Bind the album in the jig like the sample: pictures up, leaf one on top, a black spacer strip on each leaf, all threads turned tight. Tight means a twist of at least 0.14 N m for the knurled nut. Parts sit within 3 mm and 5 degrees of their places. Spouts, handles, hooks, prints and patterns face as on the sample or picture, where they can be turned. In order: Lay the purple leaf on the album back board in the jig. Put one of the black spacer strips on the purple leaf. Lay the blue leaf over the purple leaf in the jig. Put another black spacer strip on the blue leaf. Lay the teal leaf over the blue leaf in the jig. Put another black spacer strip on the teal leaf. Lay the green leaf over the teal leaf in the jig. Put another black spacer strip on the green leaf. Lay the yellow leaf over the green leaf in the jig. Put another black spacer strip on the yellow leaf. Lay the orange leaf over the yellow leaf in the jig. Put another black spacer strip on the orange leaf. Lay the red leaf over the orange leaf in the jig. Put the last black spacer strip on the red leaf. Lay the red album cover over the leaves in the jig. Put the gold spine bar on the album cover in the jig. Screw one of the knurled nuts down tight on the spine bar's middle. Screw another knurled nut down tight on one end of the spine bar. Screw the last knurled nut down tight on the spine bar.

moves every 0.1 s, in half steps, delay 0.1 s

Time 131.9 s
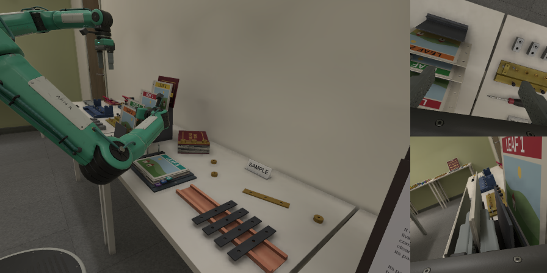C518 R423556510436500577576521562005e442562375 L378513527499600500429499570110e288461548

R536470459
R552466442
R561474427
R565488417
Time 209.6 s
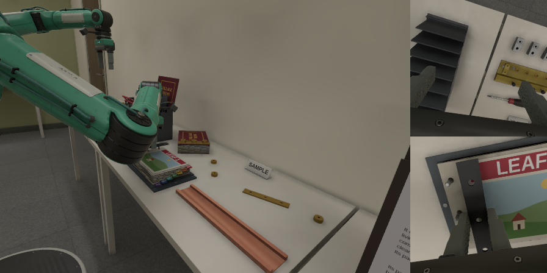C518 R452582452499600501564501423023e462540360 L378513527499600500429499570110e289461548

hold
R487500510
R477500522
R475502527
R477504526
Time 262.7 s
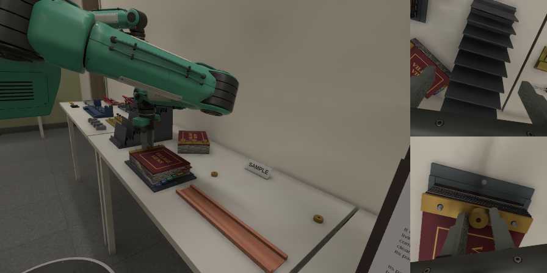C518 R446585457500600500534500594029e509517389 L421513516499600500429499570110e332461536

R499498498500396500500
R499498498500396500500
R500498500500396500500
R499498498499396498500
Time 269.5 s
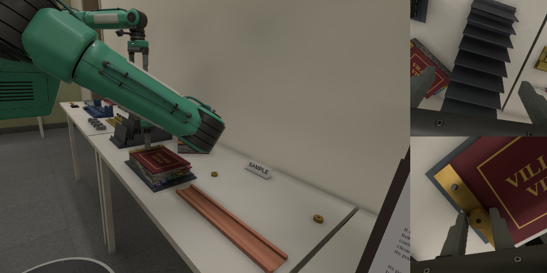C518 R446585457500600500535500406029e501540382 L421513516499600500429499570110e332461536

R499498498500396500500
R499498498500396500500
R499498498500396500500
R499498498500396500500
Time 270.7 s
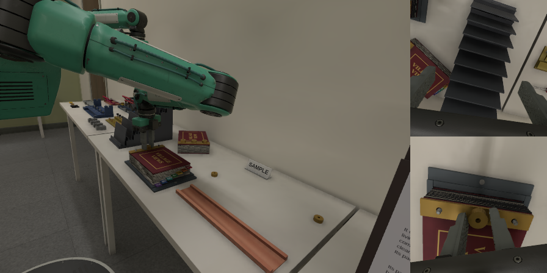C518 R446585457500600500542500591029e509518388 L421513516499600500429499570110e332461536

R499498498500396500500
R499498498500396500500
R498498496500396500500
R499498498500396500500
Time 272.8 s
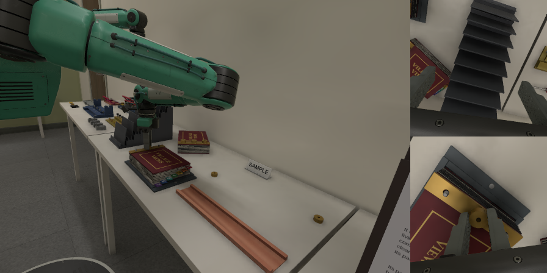C518 R446585457499600500512500599023e509515390 L421513516499600500429499570110e332461536

R499500498500606500500
R499500498500606500500
R499500498500606500500
R499500498502606499500
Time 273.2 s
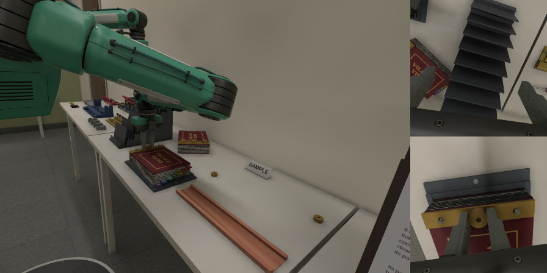C518 R446585457499600500586501551023e507523387 L421513516499600500429499570110e332461536

R499500498502608499500
R499500498500606500500e491530491
R499500498500606500500
R499500498500606500500
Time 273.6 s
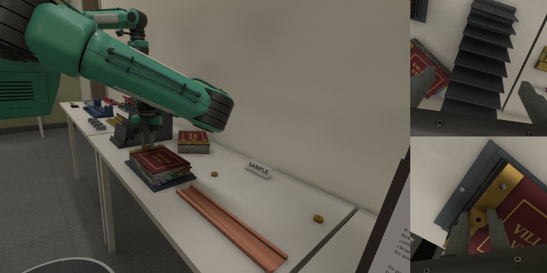C518 R446585457499600500599501483023e506529385 L421513516499600500429499570110e332461536

R501500497502606499500
R500500496502606499500
R500500496500608500500
R500500496500608500500
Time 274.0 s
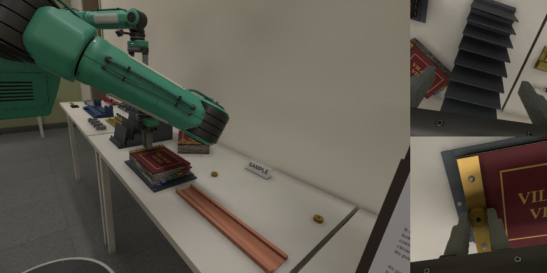C518 R446585457499600500548500412023e501539382 L421513516500600500428499570110e332461536

R500500496500608500500
R500500496500606500500e479534492
R500500496500572500500
hold
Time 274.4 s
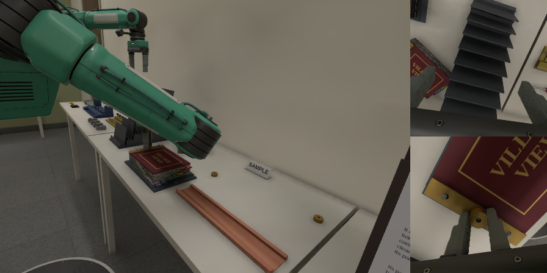C518 R446585457499600500481500402022e498545380 L421513516499600500429499570110e332461536

R498500496500508500500
hold
R498500496500502500510
hold
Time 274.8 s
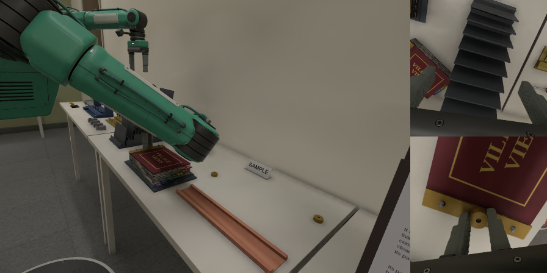C518 R446585457499600501469500405022e497546380 L421513516499600500429499570110e332461536

hold
hold
R500480500
R505462497500496500500
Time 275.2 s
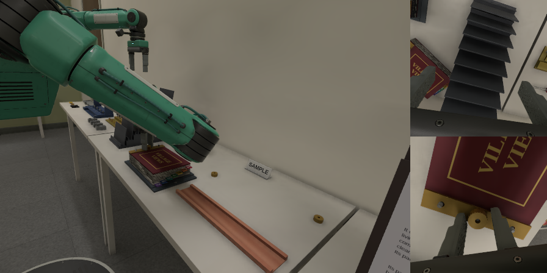C518 R446585457499600500468500405032e497546380 L421513516499600500429499570110e332461536

R536464487500474500500
R569476477500450500500
R587492468500436500500
R592502466500430500503
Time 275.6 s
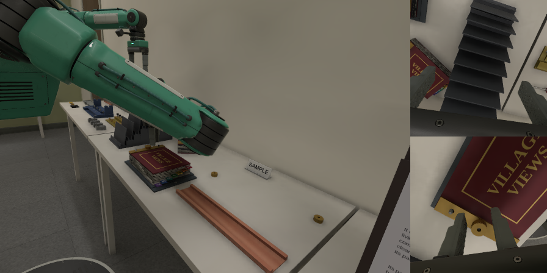C518 R456578454499600500493500400032e503540376 L421513516500600500429499570110e332461536

R595504466500428500500
R595504466500426500500
R595506466502426499500
R593506467500428500500
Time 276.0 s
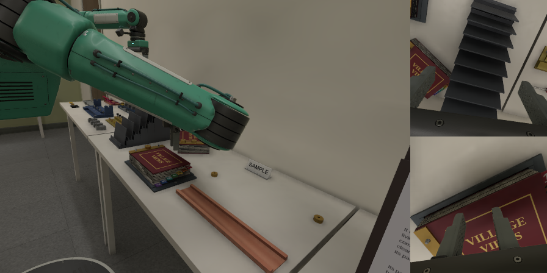C518 R477580447499600500546501411035e511530362 L421513516499600500429499570110e332461536

R596504468499428498500
R595506466499428498503
R595506466500426500500
R593510467500428500500
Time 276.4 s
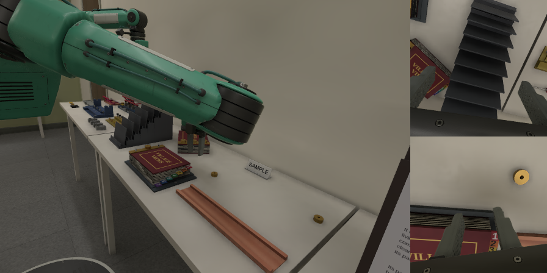C518 R498582440499600500586501448038e514522350 L421513516499600500429499570110e332461536

R579530471502438499500
R562550477502450499500
R535552486500470500500
R511540495499488498500
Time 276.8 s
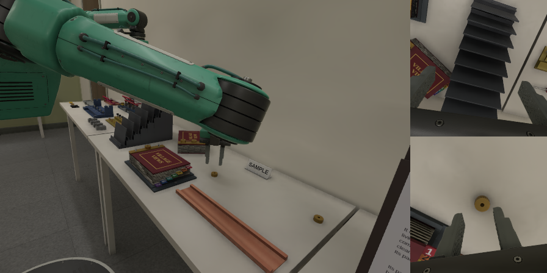C518 R514590435499600501599501488038e515519342 L422513516499600500429499570110e332461536

R500520500
R497504499
hold
R497498499
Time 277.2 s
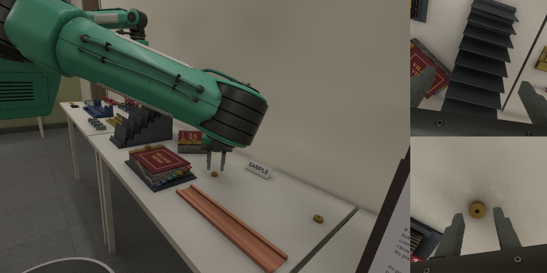C518 R515594435500600501600500490038e514521343 L421513516499600500429499570110e332461536

hold
hold
R498498501
R496498502
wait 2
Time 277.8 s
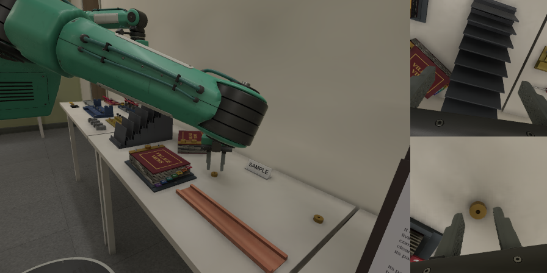C518 R515594435500600501600500490038e514521343 L422513516499600500429499570110e332461536

hold
R497508499
R497516499
R497522499
R497520499
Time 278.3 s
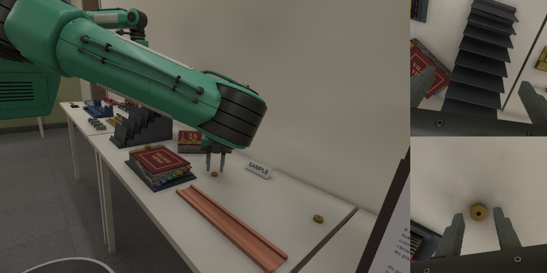C518 R515596435500600501600500490038e514522343 L422513516499600500429499570110e332461536

R499514498
R499508498
hold
hold
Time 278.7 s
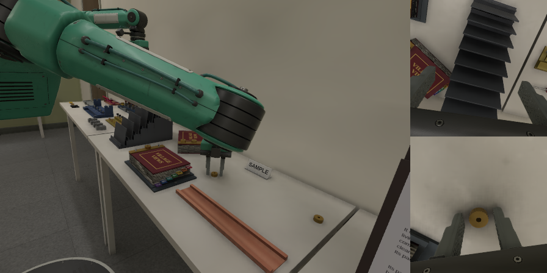C518 R515599435500600501600500490038e513523344 L422513516499600500429499570110e332461536

R499498498500500500462
hold
hold
R498498501
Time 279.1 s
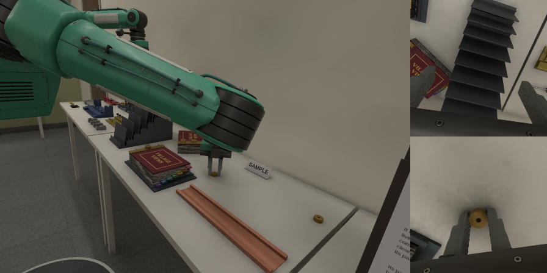C518 R515600435500600501600500490023e513524344 L422513516499600500429499570110e332461536

hold
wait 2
R496480500500496500500
R493458503500490500500
R487432506500478500500
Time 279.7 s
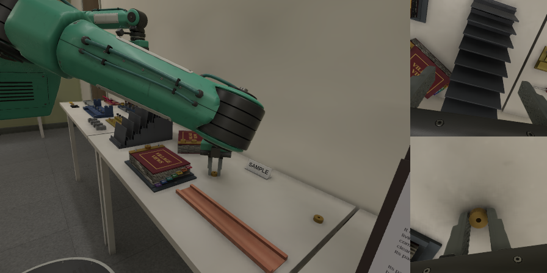C518 R514597436500600501600500493023e514522344 L422513516499600500429499570110e332461536

R476416511500464500500e513464509
R458418520500448500500
R440432528500438500500
R427458537500432500500
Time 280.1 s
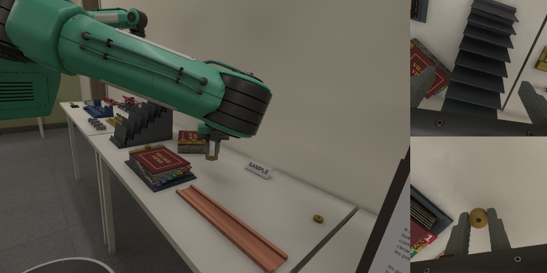C518 R509582438500600501598500518023e516516345 L422513516499600500429499570110e332461536

R419480540500428500500
R416490542498428501500
R414492543500430500500
R416492542500430500500
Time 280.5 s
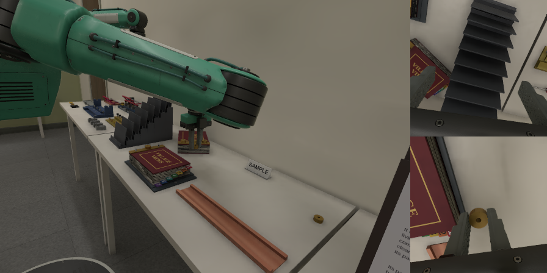C518 R490576448500600500571500571023e516516360 L422513516499600500429499570110e332461536

R414492543500428500500
R413492541500428500500
R416492542501428502500
R419494540501430502500
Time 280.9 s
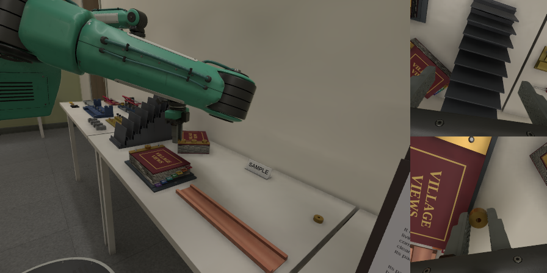C518 R474575456500600501530500595023e514517371 L421513516499600500429499570110e332461536

R422494537500434500500
R438494527500448500500
R458496520500466500500
R479498508500484500500
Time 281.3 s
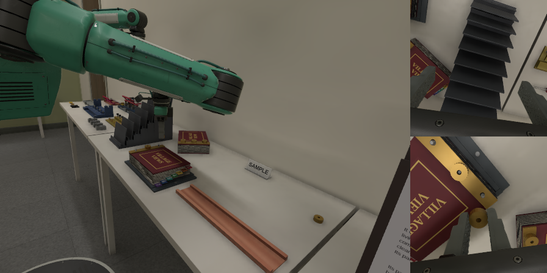C518 R458574464499600500483500598023e510516386 L421513516499600500429499570110e332461536

hold
hold
R501498497
hold
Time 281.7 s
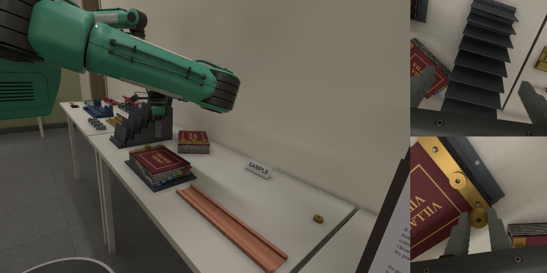C518 R455574465499600500475500597023e509516389 L421513516499600500429499570110e332461536

hold
R501498497
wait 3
R500512496
R500526496
